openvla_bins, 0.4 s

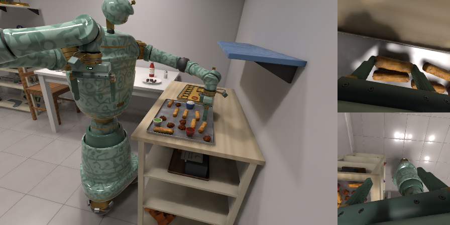R -257 -54 606, -9 89 44, -99 -3 -12, 110. L 206 13 985, -9 89 45, -25 41 -87, 86. Base. Camera 460, 8 -89 -44

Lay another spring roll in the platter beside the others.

128 128 128 128 128 128 255 138 83 161 128 128 128 189 128 128 128
